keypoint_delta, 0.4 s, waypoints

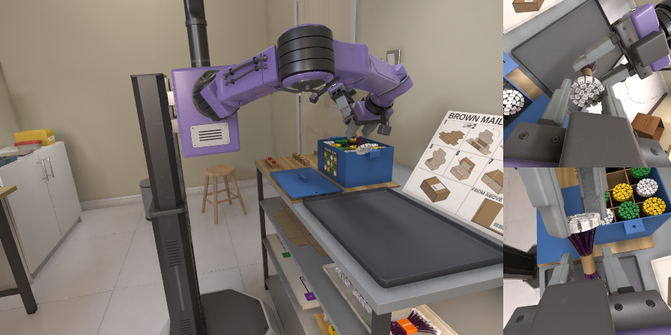R 314 179 893, -14 71 69, 98 0 19, 44. L 306 136 939, 13 71 -69, -60 -50 -63, 47. Base. Camera 407, -2 29 96, 100 7 0

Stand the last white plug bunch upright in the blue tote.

R493482496507511491498510490 L500497524505511512492499499 B500500500
